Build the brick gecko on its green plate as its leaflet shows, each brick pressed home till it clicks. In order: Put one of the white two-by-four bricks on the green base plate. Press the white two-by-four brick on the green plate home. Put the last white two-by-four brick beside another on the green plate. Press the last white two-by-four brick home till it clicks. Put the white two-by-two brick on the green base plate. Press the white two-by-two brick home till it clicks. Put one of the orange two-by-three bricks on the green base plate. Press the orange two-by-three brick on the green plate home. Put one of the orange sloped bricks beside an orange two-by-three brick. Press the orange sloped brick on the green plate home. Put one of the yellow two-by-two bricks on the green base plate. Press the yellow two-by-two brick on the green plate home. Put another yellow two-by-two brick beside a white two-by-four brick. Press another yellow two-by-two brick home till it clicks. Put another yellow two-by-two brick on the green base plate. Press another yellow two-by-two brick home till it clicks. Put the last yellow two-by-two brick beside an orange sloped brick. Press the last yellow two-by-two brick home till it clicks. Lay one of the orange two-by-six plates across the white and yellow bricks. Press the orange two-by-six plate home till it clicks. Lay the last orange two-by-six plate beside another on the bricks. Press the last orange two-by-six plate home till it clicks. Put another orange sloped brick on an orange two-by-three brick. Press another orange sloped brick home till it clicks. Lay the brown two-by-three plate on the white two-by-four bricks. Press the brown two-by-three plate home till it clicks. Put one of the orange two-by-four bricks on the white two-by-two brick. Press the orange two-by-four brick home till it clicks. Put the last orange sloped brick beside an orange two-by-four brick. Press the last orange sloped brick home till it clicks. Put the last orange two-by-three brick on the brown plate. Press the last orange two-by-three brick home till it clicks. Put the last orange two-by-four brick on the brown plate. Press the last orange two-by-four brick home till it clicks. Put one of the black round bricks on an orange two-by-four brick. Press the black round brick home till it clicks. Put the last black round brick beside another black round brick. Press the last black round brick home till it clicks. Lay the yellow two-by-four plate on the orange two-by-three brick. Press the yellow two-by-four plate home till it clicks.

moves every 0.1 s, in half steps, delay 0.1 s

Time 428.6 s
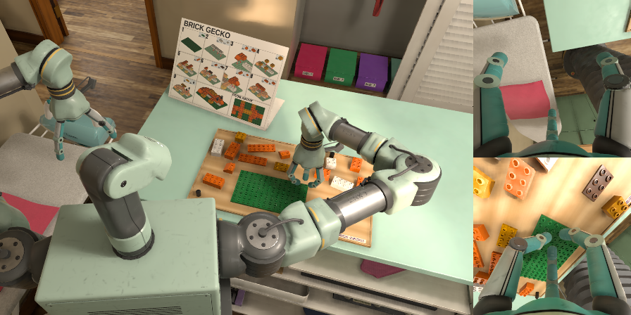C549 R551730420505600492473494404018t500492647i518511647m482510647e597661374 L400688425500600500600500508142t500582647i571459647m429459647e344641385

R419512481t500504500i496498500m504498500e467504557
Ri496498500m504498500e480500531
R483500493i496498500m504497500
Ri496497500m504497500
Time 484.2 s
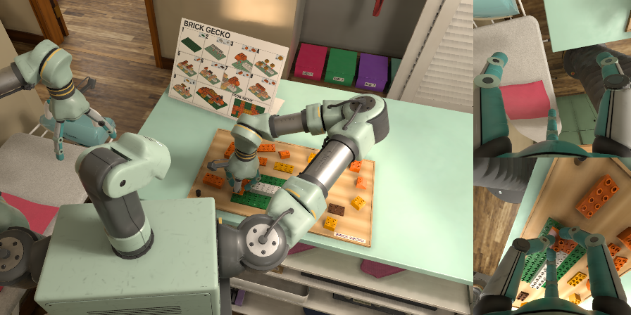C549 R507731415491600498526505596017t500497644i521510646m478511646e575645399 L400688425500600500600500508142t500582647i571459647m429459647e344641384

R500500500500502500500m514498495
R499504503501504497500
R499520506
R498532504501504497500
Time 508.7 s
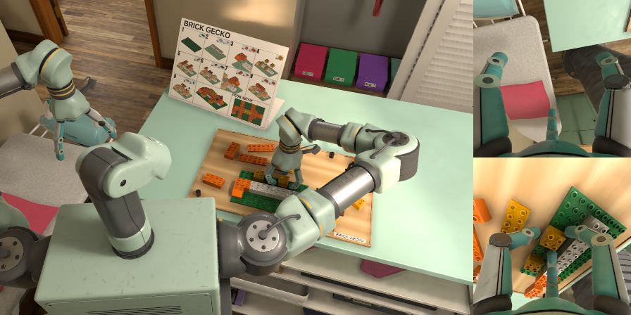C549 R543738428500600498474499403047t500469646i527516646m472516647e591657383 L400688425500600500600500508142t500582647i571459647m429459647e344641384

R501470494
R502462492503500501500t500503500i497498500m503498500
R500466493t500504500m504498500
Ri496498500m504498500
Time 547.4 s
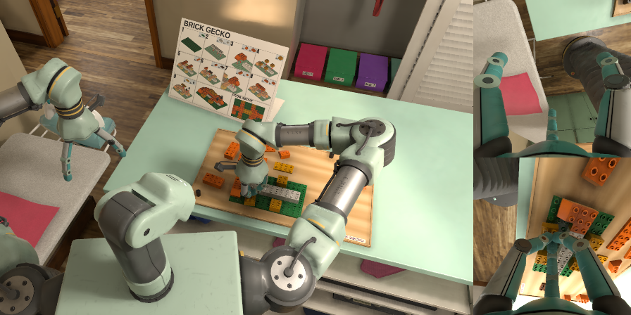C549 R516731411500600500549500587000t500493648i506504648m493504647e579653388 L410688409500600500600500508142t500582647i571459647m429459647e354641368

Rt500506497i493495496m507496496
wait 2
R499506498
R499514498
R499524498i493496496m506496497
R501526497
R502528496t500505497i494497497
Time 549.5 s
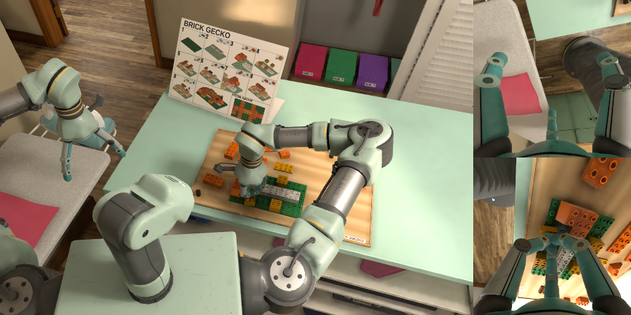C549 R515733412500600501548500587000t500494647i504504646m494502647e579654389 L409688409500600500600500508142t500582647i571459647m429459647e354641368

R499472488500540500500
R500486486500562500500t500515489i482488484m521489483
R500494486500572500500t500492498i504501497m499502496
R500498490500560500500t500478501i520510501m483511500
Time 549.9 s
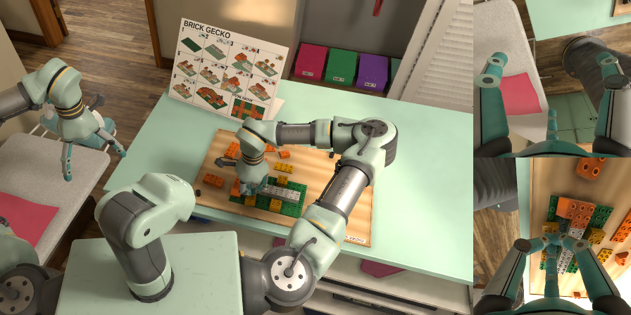C549 R515729411500600500562500578000t500494647i504504646m493502647e580653388 L410688408500600500600500508142t500582647i571459647m429459647e354641368

R500498493500538500500t500483500i521512502m481513501
R501498494t500483501
Ri509505501
Rm497502500
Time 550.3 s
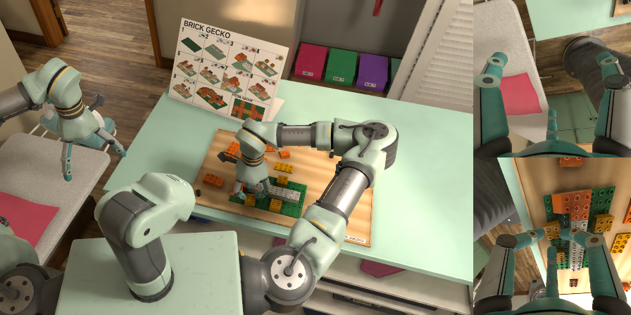C549 R515729410500600500580500559035t500475647i522513646m478513647e581654388 L410688409500600500600500508142t500582647i571459647m429459647e354641368

hold
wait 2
R502506499500498500500
R503518498500496500500
R503536498
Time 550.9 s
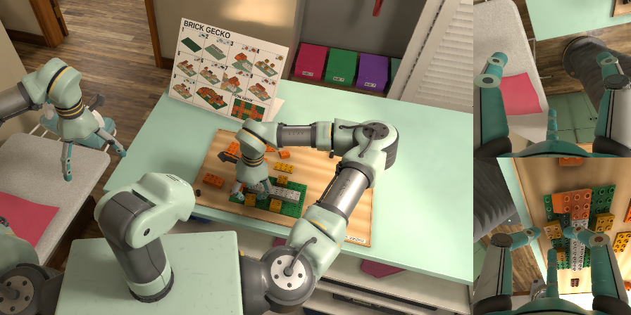C549 R516729409500600500581500559043t500470647i525515647m475515647e581655388 L410688409500600500600500508142t500582647i571459647m429459647e354641368

R503548498500496500500t500504500i496498500m504498500
R502542499t500505500i496497500
R501530497t500505500i496497500m504498500
Rt500505500i496497500m504497500
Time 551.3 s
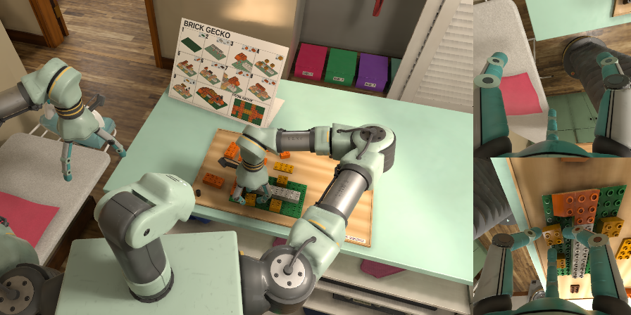C549 R516736409500600500579500561036t500474647i523513647m477513647e580659388 L410688409500600500600500508142t500582647i571459647m429459647e354641368

Rt500500499i500500499m502499500
Rt500506498i493496497m506496497
Rt500511495i486492493m513492493
Rt500515494i481489491m517489491
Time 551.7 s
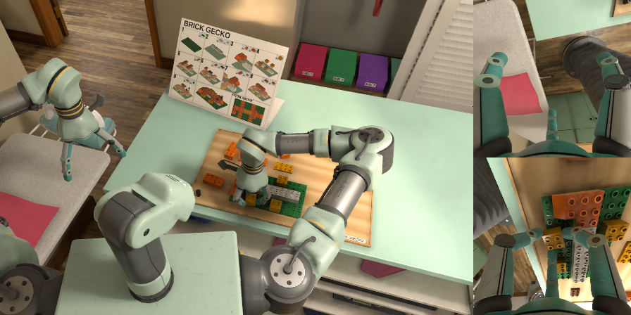C549 R516737409500600500579500561034t500475646i522513646m479512646e580659388 L410688409500600500600500508142t500582647i571459647m429459647e354641368

Rt500510496i487492495m511493495
Ri488492495
R499490498i489492495
R499480498
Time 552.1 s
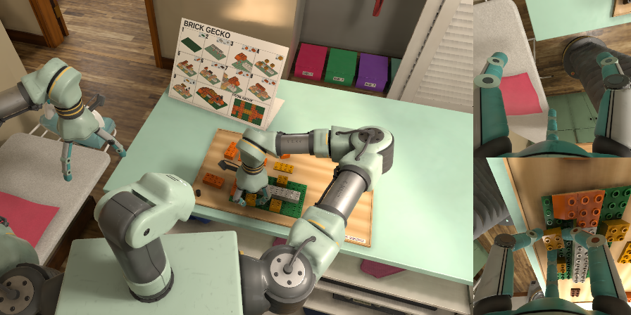C549 R516737409500600500579500561032t500475646i521513646m480512646e580659388 L410688409500600500600500508142t500582647i571459647m429459647e354641368

R499474498
R501474497500504500500
R500472500502522499500
R500470500503544498500
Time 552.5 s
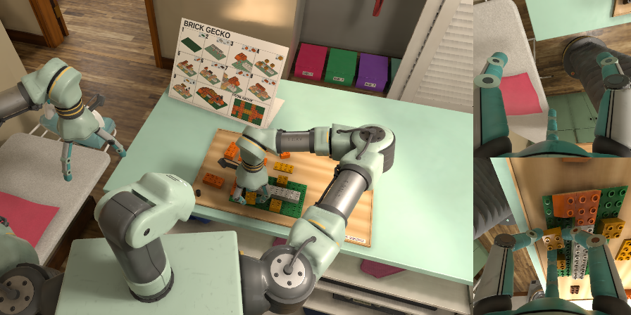C549 R516734409500600500580500560033t500475646i521513646m480512646e581657388 L410688409500600500600500508142t500582647i571459647m429459647e354641368

R498476501505580497500
R497484502505610494500
R496492501508632494500t500511496i488491494m512493495
R495496503511642495500t500512495i486489493m514492494
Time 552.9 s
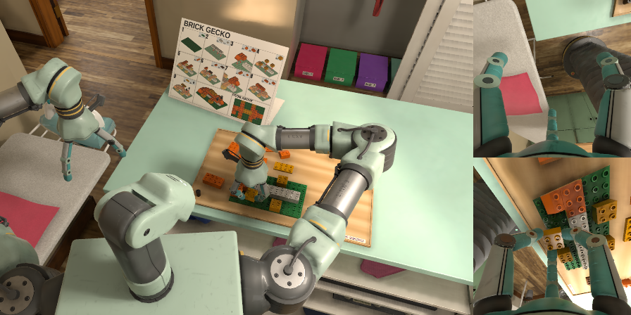C549 R516731410502600501595498530033t500475646i521513646m480512646e580657388 L410688409500600500600500508142t500582647i571459647m429459647e354641368

R494496502514646495500t500514495i484488492m515491493
R495498503514646495500t500515494m516490492
R497498502515638497500
R497498502515622497500
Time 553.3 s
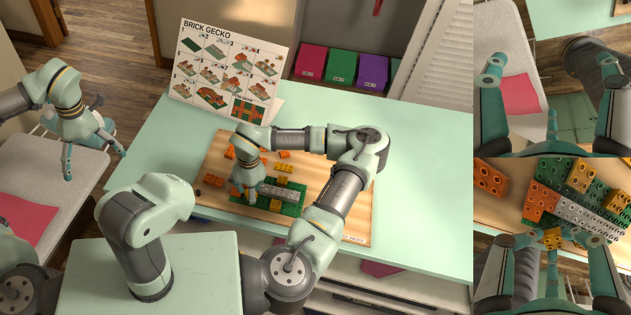C549 R515731411508600504585496447032t500475646i521512646m480512646e577662390 L410688409500600500600500508142t500582647i571459647m429459647e354641368

R497498499512590499500
R497498499509556499500
R499498498504528499500
Rt500513495i486490493m512492494
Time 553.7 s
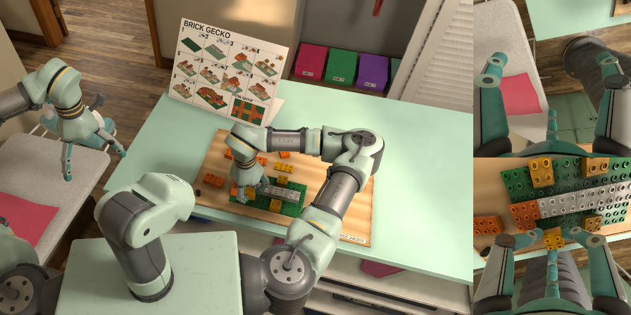C549 R515731411511599506551499414032t500475646i521512646m480512646e576664391 L410688409500600500600500508142t500582647i571459647m429459647e354641368

Rt500510496i489491495m510493496
R501498497500502500500
hold
hold
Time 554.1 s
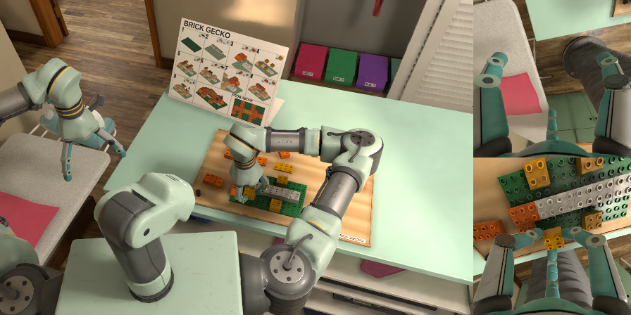C549 R515731411511599506548500412033t500475646i521512646m480512646e576665391 L410688409500600500600500508142t500582647i571459647m429459647e354641368

R501508497
R501518497501500502500
R501526497
R501528497
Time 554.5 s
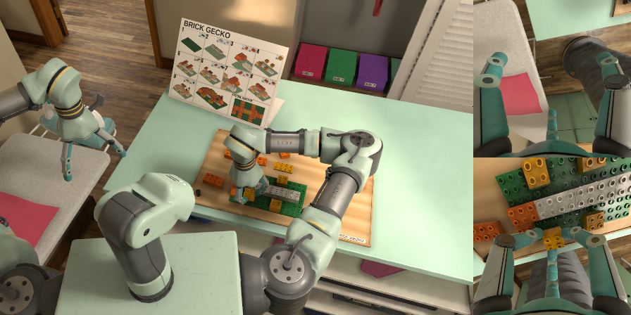C549 R515733411511599506548500412033t500475646i521512646m480512646e576666391 L410688409500600500600500508142t500582647i571459647m429459647e354641368

R501524497501502502500
R501520497
R501512497
R501508497
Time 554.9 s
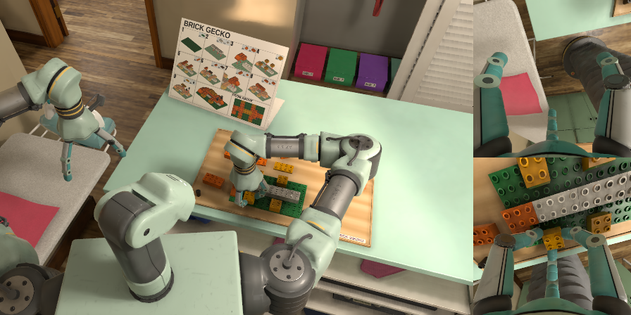C549 R515737411510599506547501412033t500475646i521512646m480512646e576669391 L410688409500600500600500508142t500582647i571459647m429459647e354641368

R504504499
R508500502
R511502502497500507500t500512495i487490493m511491494
R509500503494500512500t500511496i489492495m509492495
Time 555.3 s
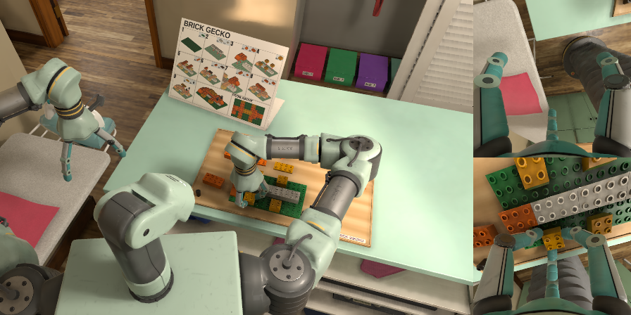C549 R515737411510599506547501412032t500475646i521512646m480512646e577669390 L409688409500600500600500508142t500582647i571459647m429459647e354641368

R508500502493500517500t500512495i487491493m511492494
R506500501491500518500t500510496i490492495m509494496
Rt500503499i496497499m503498499
R502500499t500499500i501500500m499500500
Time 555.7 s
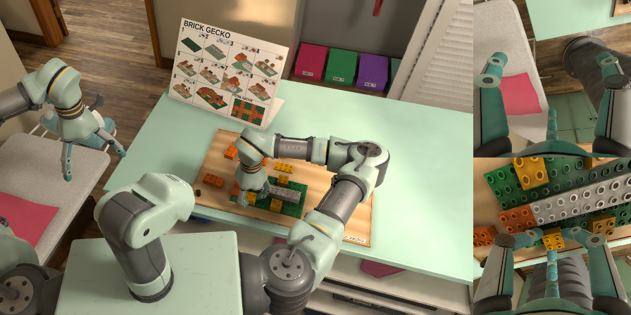C549 R516738412502600502547501412033t500474646i521512646m480511646e581671388 L410688409500600500600500508142t500582647i571459647m429459647e354641368

Rt500498500i502501500m498501500
Rt500497500i503502500m497502500
Rt500497500i503502500m497502500
hold
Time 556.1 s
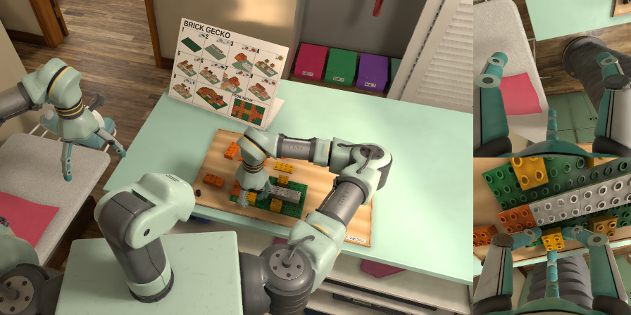C549 R516738412500600501547501412040t500471647i524513646m477513646e582671387 L410688409500600500600500508142t500582647i571459647m429459647e354641368

Ri502502500m497502500
R501496497i502501500
R499490498
R499480498
R498470497
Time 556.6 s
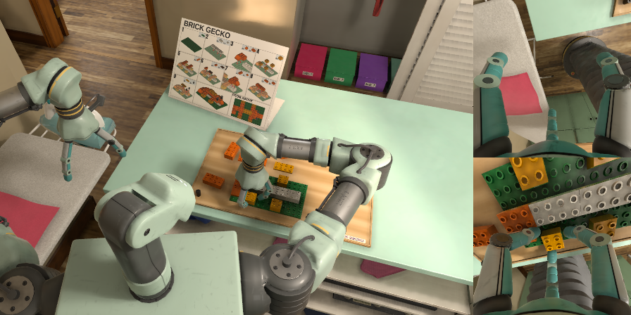C549 R516738412500600501547501412044t500470647i526515646m474515646e582671387 L410688409500600500600500508142t500582647i571459647m429459647e354641368

R498462497497500499500t500504500i497499500m503499500
R498468497t500505500i496498500m503498500
R498478497t500505500
Rt500505500i496498500m503498500
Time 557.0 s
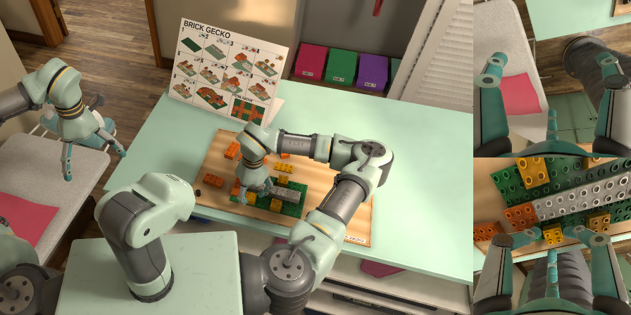C549 R516733412500600500547500412039t500473647i524514646m476514646e582668387 L410688409500600500600500508142t500582647i571459647m429459647e354641368

R501492497t500505500i496498500m503498500
Rt500505500i496498500
Rt500505500i496498500m503498500
R501498497t500505500i496498500m503498500
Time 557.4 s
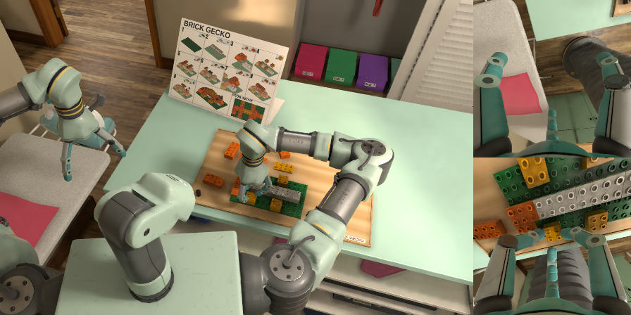C549 R516732412500600500547500412029t500479647i520511646m479512646e582668387 L410688409500600500600500508142t500582647i571459647m429459647e354641368

Rt500505500i496498500m503498500
Rt500505500i496498500m503498500
Rt500505500i496498500m503498500
Rt500505500i496498500m503498500
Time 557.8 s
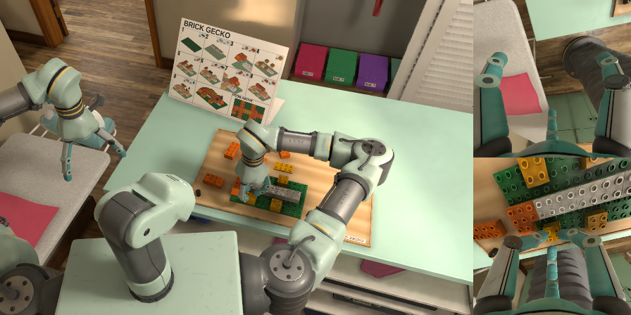C549 R516732412500600500547500412021t500485647i516509646m482510646e582668387 L410688409500600500600500508142t500582647i571459647m429459647e354641368

Rt500505500i496498500m503498500
Rt500505500i496497500m503498500
Rt500505500i496497500m503498500
Rt500505500i496497500m504498500
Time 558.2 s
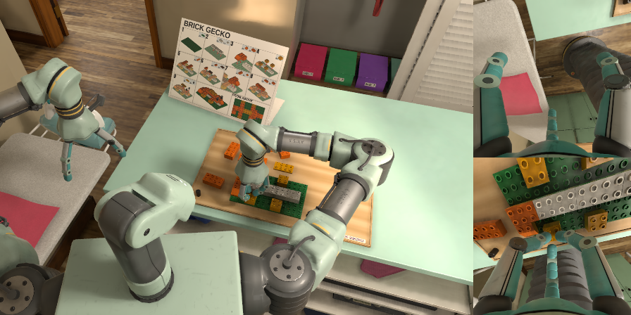C549 R516732412500600500547500412009t500491647i511507647m486508646e582668387 L410688409500600500600500508142t500582647i571459647m429459647e354641368

Rt500504500i496498500
Ri495498500m504498501
Ri495497500m504498501
Ri495497499m504498500
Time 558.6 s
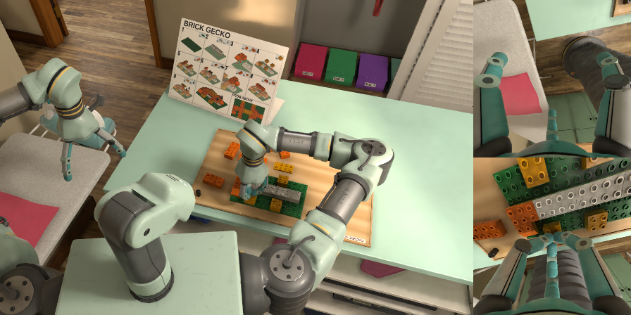C549 R516732412500600500547500412002t500495647i508505648m489506647e582668387 L410688409500600500600500508142t500582647i571459647m429459647e354641368

Rm506497499
R502502499m506497499
R502506499t500505497i493495496m505497497
R503514501i492495496m505497497
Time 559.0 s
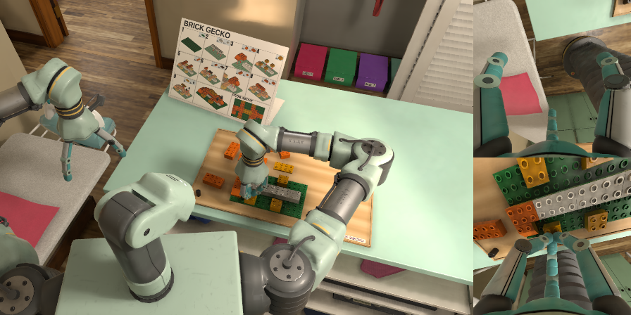C549 R516732412500600500547500412000t500494648i507505648m492505648e582668387 L410688409500600500600500508142t500582647i571459647m429459647e354641368

R502520499
R502522499
R502526496t500515492i481489487m516491489
R502522499t500523485i472483476m526485478
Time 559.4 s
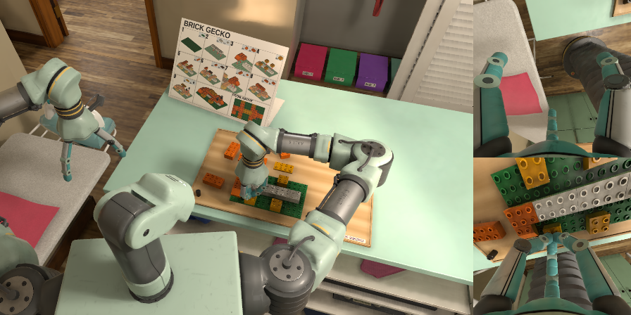C549 R516734412500600500547500412000t500495647i506505648m493505647e582669387 L409688408500600500600500508142t500582647i571459647m429459647e354641368

R503522498t500526483i468480471m530482474
hold
Rt500523484
hold
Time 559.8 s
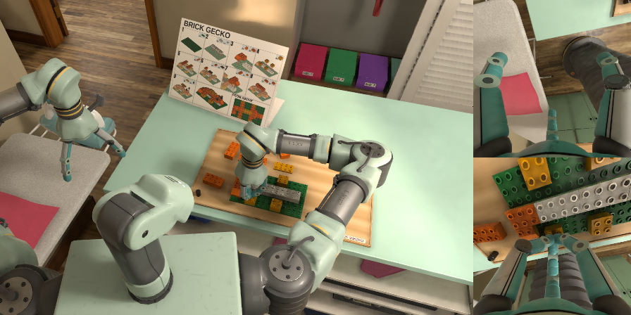C549 R515734412499600501547501412000t500497645i505506647m494505646e582669387 L409688408500600500600500508142t500582647i571459647m429459647e354641368

hold
R505506494
R505492494
R505478494
R506468501499506498500
R509466520500526500500
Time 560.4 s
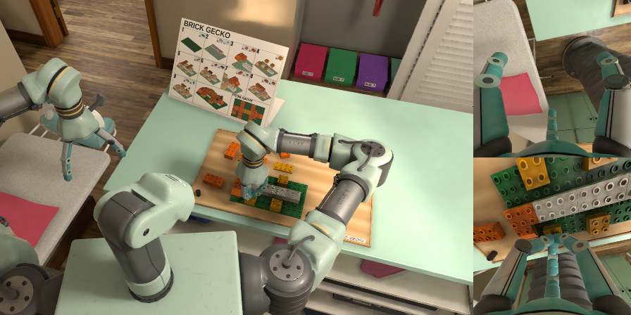C549 R516733412500600500547500412000t500497646i505505647m494505646e582668387 L410688409500600500600500508142t500582647i571459647m429459647e354641368

R516478547500554500500i470480472m528483476
R527488581500588500500t500512491i480486483m518488485
R537496609500616500500t500489499i503499495m496501497
R542498627502634499500t500479501i520509499m481510501
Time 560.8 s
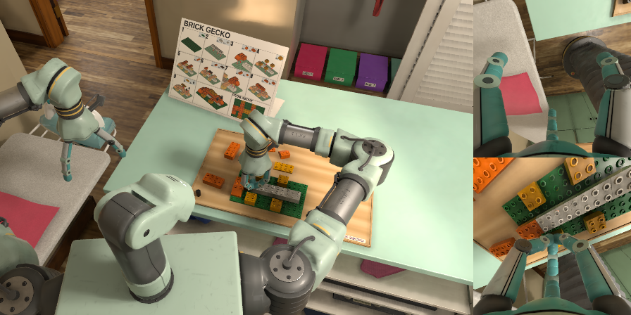C549 R519730423500600500510500401000t500494645i505504646m493504645e581668388 L410688409500600500600500508142t500582647i571459647m429459647e354641368

R546498633502644499500t500476501i522512500m479512501
R548498635502646499500t500480502m482511503
R548498635502648499500t500490500
R545504635502648499500
